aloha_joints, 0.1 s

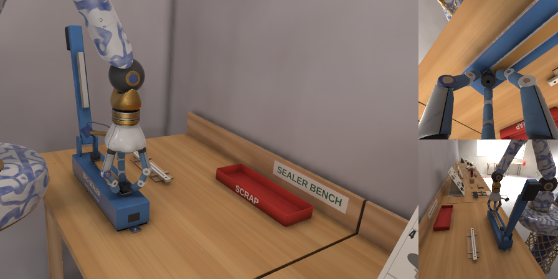R joints 31 22 17 134 -14 26 -19, 372 -85 90, -1 0 -100, 96 29 -1, 33, tips 0 -25 147, 22 12 147, -21 12 146. Torso joints 577. Base. Camera 57 -813 490, 57 75 -33, 81 -57 9
[0.534, 0.378, 0.294, 2.336, -0.240, 0.462, -0.339, 0.24, 0.000, -0.025, 0.147, 0.022, 0.012, 0.147, -0.021, 0.012, 0.146, 0.577, 0.000, 0.000, 0.000]

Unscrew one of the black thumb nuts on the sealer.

[0.459, 0.373, 0.207, 2.337, -0.162, 0.451, 0.057, 0.24, 0.000, -0.024, 0.147, 0.022, 0.013, 0.147, -0.021, 0.012, 0.146, 0.577, 0.000, 0.000, 0.000]
